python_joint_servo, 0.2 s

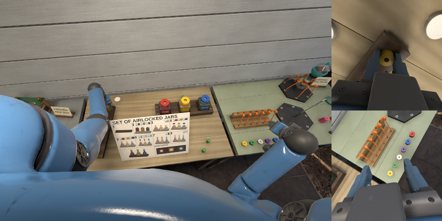R joints 30 -1 138 0 -94 1, 447 -428 316, 58 -34 -74, -52 -86 -1, 68. L joints 38 33 46 0 -79 3, 497 548 37, -1 0 -100, 67 -75 -1, 29. Torso joints 828. Base. Camera 96 16 887, 49 12 -86, 24 -97 0
right.servo_j([0.525, -0.022, 2.403, -0.001, -1.649, 0.021])
right.gripper.move(0.068)
left.servo_j([0.670, 0.578, 0.800, -0.006, -1.380, 0.059])
left.gripper.move(0.029)
torso.move(0.828)
base.move(0.000, 0.000, 0.000)

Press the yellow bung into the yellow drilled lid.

left.gripper.move(0.018)
